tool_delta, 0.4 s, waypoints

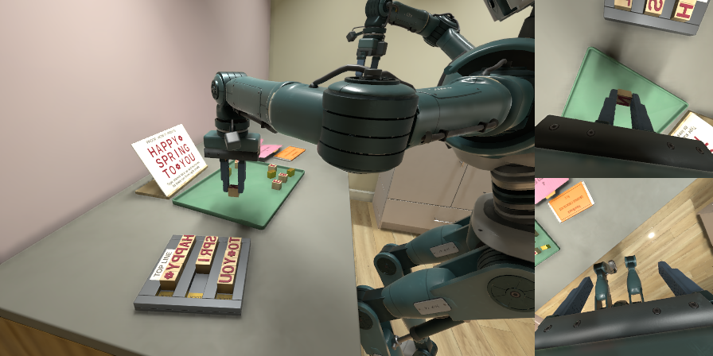R 335 61 919, 0 100 0, 64 0 77, 110. L -68 266 507, -1 100 0, -99 -1 10, 23. Base. Camera 338, 1 43 90, 100 -3 0

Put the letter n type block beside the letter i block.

R500500500500500500500 L660506501500501494489 B500500500
